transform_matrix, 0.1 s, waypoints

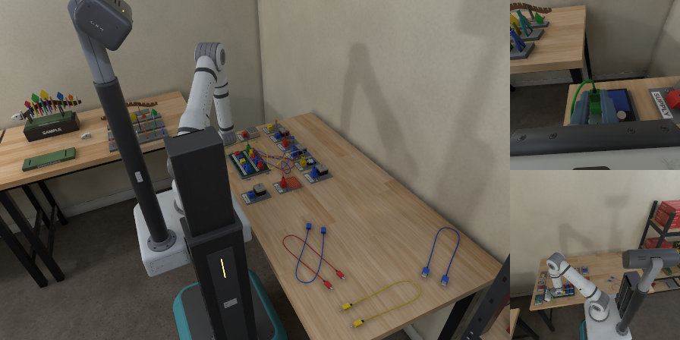R 567 -226 56, 89 -1 -46, -1 -100 0, 16. Base. Camera -868 101 910, 76 -27 -60, -38 -92 -7
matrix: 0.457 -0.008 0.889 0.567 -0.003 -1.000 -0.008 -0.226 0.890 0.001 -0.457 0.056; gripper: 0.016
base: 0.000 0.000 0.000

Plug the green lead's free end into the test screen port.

matrix: 0.447 -0.008 0.894 0.568 0.000 -1.000 -0.008 -0.227 0.894 0.004 -0.447 0.081; gripper: 0.000
